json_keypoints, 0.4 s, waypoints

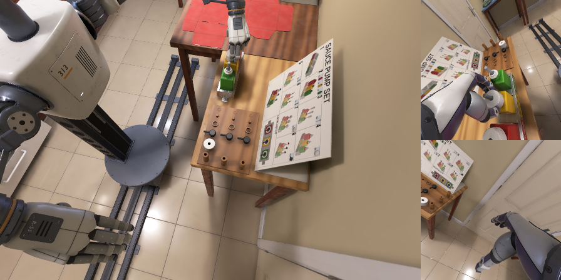R 430 -396 1194, 0 0 -100, 100 0 0, 96, tips 15 -12 123, 21 106 124, 4 106 125, -13 107 122, -28 104 102. L 569 296 986, -1 -1 -100, -36 93 0, 35, tips 15 -21 124, 24 -72 125, 6 -71 125, -10 -43 56, -22 -42 51. Base. Camera 656 -356 1626, -12 38 -92, 97 23 -3
{"right": {"points": [430.3, -396.2, 1313.7, 372.4, -396.2, 1193.6, 488.4, -396.2, 1193.7], "thumb": [15.0, -12.1, 123.1], "index": [21.1, 105.7, 124.2], "middle": [4.0, 106.3, 125.3], "ring": [-12.5, 106.7, 121.6], "little": [-28.1, 104.4, 102.2]}, "left": {"points": [570.7, 297.3, 1106.4, 559.1, 322.0, 986.3, 579.2, 270.4, 986.5], "thumb": [14.6, -21.3, 124.3], "index": [23.9, -72.0, 125.1], "middle": [5.7, -71.4, 125.3], "ring": [-9.8, -43.3, 55.7], "little": [-22.1, -41.9, 51.0]}, "base": [0.0, 0.0, 0.000]}

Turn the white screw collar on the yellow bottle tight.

{"right": {"points": [430.4, -396.5, 1313.8, 372.5, -396.4, 1193.8, 488.5, -396.4, 1193.8], "thumb": [14.9, -12.0, 123.1]}, "left": {"points": [571.4, 295.5, 1104.3, 580.5, 313.4, 984.2, 558.1, 279.6, 984.3], "thumb": [14.9, -38.3, 120.4], "index": [22.9, -63.5, 123.4], "middle": [5.8, -62.6, 122.9], "ring": [-9.9, -43.5, 55.5], "little": [-21.8, -42.0, 51.1]}}
